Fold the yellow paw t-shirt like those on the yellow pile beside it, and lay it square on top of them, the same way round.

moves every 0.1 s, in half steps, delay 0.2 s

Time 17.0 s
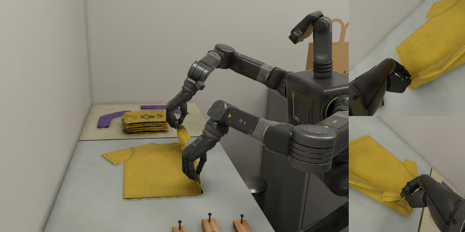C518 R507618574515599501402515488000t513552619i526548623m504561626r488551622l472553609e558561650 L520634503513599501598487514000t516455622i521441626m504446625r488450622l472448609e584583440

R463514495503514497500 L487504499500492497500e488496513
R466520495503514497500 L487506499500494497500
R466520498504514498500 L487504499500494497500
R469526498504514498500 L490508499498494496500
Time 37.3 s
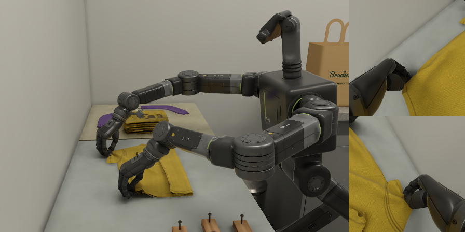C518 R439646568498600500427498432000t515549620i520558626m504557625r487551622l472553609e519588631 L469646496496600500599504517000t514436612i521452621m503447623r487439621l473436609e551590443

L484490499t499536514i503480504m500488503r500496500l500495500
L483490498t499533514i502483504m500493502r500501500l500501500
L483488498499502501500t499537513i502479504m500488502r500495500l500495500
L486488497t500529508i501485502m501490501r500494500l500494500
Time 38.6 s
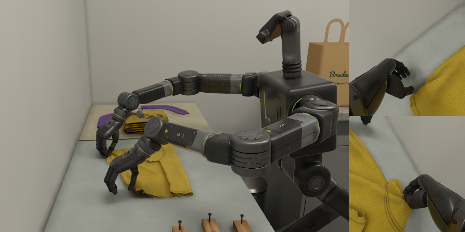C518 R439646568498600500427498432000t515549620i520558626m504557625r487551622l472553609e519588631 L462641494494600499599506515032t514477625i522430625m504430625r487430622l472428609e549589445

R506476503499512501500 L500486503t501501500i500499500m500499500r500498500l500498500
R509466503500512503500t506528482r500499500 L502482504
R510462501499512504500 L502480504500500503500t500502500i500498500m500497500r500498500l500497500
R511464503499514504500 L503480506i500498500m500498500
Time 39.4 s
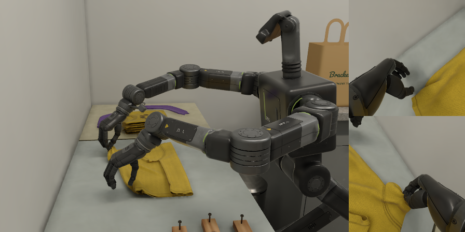C518 R441637569494600499418495443000t515549620i520558626m504557625r487551622l472553609e521581636 L462636495493600499599507515037t515479625i521427626m504427625r487427622l472425609e549587445

R521470504499514504500 L503486511t500503500i500497500m500497500r500497500l500497500
R523472505497514503500 L503486514
R526472505497512503500 L503488517t500503500i500497500m500497500r500497500l500497500
R526476505497512503500 L502488516
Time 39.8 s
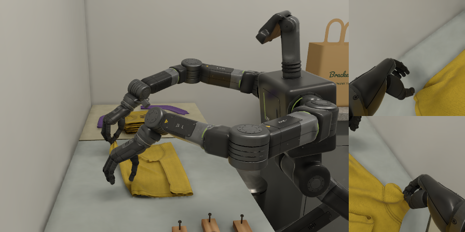C518 R444632569491600499414492450000t515549620i520558626m504557625r487551622l472553609e523575640 L462634497493600499599507515043t515482625i521424626m504424625r487424622l472422609e548585446

R526476505499512504500 L502492516t500502500i500498500m500498500r500498500l500498500
R528478505500512503500 L503492514
R524482504500510503500 L504496510
hold
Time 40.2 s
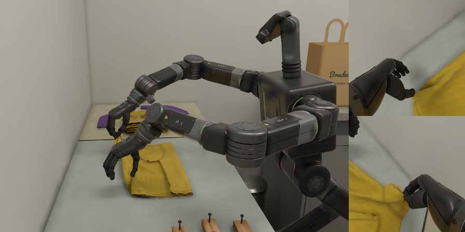C518 R449627570489599498410489458000t515549620i520558626m504557625r487551622l472553609e525572643 L462632500493600499599507515048t515484625i521421626m504421625r487421622l472419609e547584448

hold
hold
hold
hold
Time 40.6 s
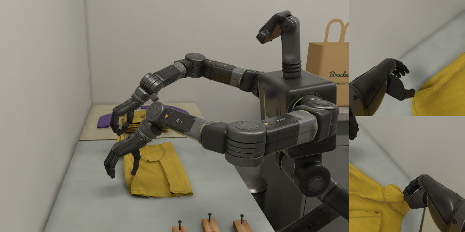C518 R451625571488599499408488462000t515549620i520558626m504557625r487551622l472553609e526570645 L462631501493600499599507515049t515485625i521421626m504421625r487421622l472419610e546584448

hold
L502502513500498500500t500498500i500501500m500501500r500501500
L501506525t501494499i500503499r500505500l500505500
L499510533499496499500t502480497i499510499m500505499
L499510530t500496500i500504500m500505500r500504500l500503500
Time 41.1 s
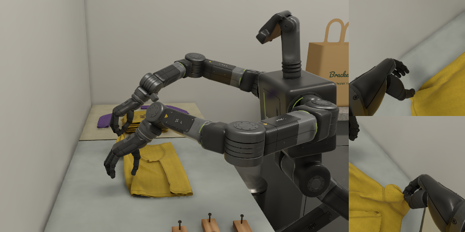C518 R451625571488599499408488462000t515549620i520558626m504557625r487551622l472553609e526570645 L462632503493600499598507516048t515484625i521421626m504421625r487421622l472419610e546584449

R503498500 L501510528501496499500i500503500m500505500r500503500l500503500
L502512524501496499500t500496500i500503500m500502500r500504500l500504500
L502512518501494499500t501483496i500509499m500504499
L502514516t500499500i500503500m500504500r500503500l500503500
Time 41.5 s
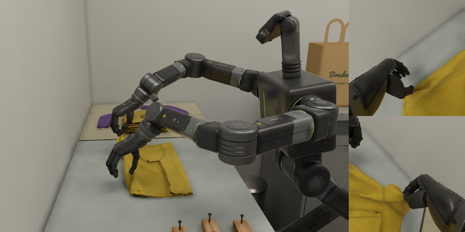C518 R451625571488599499408488462000t515549620i520558626m504557625r487551622l472553609e526570645 L462634508494600499598506518034t515476624i521427625m504426625r487426622l472423610e543585453

L500516511500496500500t499500500i500501500m500503500
L500518508t499509502i500498501r500502500l500502500e493502513
L502518507m500502500
L502518504500500500500t500503500i500501500r500502500l500502500
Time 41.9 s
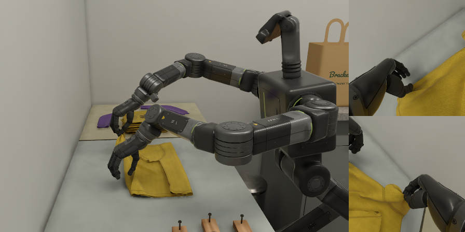C518 R451625571488599499408488462000t515549620i520558626m504557625r487551622l472553609e526570645 L462638512495600499598505521024t515470624i521432625m504430625r487430622l472428610e541587456

L503522503t500497499m500501500
L501520501t500500501i500501500m500501500
L501514501t500501500
hold
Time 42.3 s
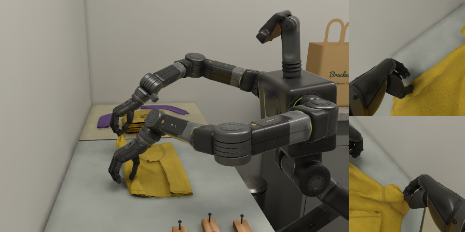C518 R451625571488599499408488462000t515549620i520558626m504557625r487551622l472553609e526570645 L462642513495600499597505522025t515472624i521433625m504432625r487432622l472430610e540588458

hold
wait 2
L501500499
L501508499
L503512497
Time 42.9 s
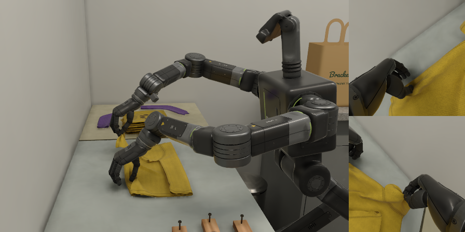C518 R451625571488599499408488462000t515549620i520558626m504557625r487551622l472553609e526570645 L462644513495600499597505522026t515474624i521433625m504433625r487432622l472430610e540589458

L501510499
L501504499t500500501
L503504500
hold
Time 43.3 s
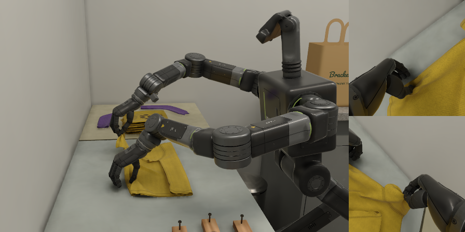C518 R451625571488599499408488462000t515549620i520558626m504557625r487551622l472553609e526570645 L462646513495600499597505522026t515474624i521433625m504433625r487432622l472430610e540590458

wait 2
Lt500499500m500499500r500502500l501503500
L504504498501500496500t501494499i500503499m500501500r500506500l501506500
L504502498500498494500t500497500i500503500m500503500r500503500l500503500
L504502498t501495499i500502500m500501500r500503500l500503500
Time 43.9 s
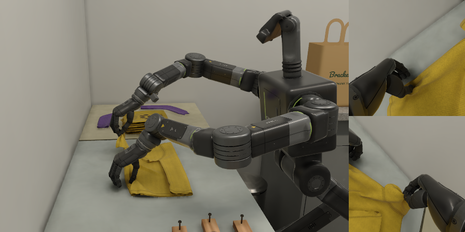C518 R451625571488599499408488462000t515549620i520558626m504557625r487551622l472553609e526570645 L462645513495600499597505522026t515473624i521433625m504432625r487433622l472431610e540590458

L506500500500500500500t500502500i500499500r501500500l500501500
L507500501t500501500i500501500m500499500r500501500
L507500501t500495499i500504499m500502500r500503500l500503500
L507500501t500499501i500502500m500503500r500501500l500501500
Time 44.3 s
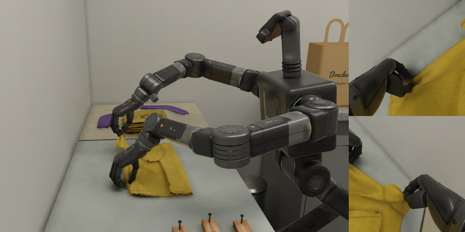C518 R451625571488599499408488462000t515549620i520558626m504557625r487551622l472553609e526570645 L462646513498600499597503522019t515469624i521435625m504434625r487437622l472435610e540590458

L507500501t500498501i500504500m500504500r500502500l500502500
L506500500m500504500
L506500500t500499500i500504500m500504500r500502500l500502500
L507500498t501498500i500501500m500501500r500504500l500504500
